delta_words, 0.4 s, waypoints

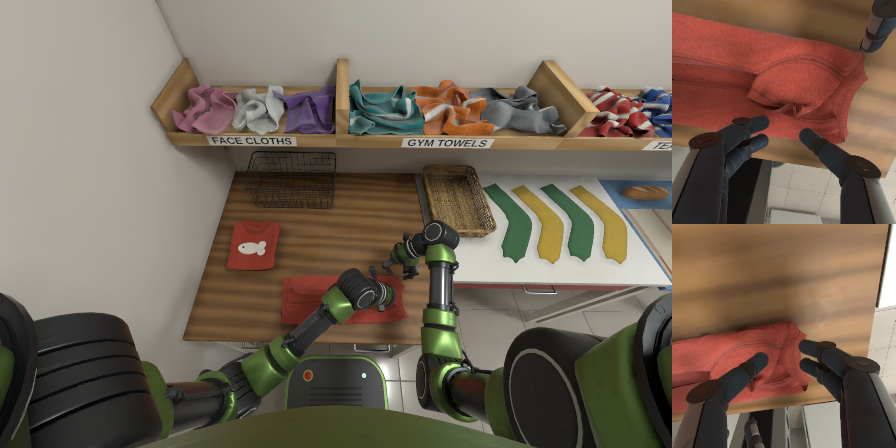R 212 823 329, 0 99 -10, 99 -1 -11, 33, tips 0 -26 145, 12 24 146, -12 24 147. L 117 814 225, -1 100 10, 100 0 8, 33, tips 0 26 146, 12 -24 146, -12 -24 147. Base. Head 0 57. Camera 1680, 0 84 54, 100 0 0

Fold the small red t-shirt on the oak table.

R left 1 down 28 near 5 tipnear 2 ccw 5 tipleft 1 open 1t500500500i500500500m500500499 L right 89 down 36 near 14 cw 5t500500500i500500500m500500500 B500500500 E500500
